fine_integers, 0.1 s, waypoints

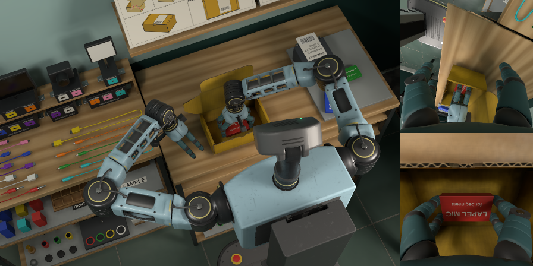R 443 -2 845, 0 0 -100, 0 100 0, 85, tips 19 -50 131, 19 51 131, -19 51 131, -19 -51 132. L 409 192 942, 0 -26 -97, 94 33 -9, 112, tips 19 66 132, 19 -66 131, -19 -66 131, -19 66 131. Base. Camera -409 298 2504, 46 -9 -88, -33 -94 -8
44322,-189,84467,-42,31403,-50,8485,1858,-5020,13122,1857,5085,13135,-1857,5059,13141,-1857,-5064,13166,40861,19218,94202,17072,24372,-3276,11170,1857,6606,13154,1857,-6636,13106,-1857,-6621,13104,-1857,6619,13079,0,0,0

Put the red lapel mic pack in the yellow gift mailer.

44306,-597,91366,-46,31395,-66,9474,1858,-5671,13114,1857,5733,13129,-1857,5675,13131,-1857,-5696,13162,40831,19139,94207,17074,24375,-3267,11170,1857,6600,13158,1857,-6627,13113,-1857,-6612,13111,-1857,6610,13086,-26,5,0
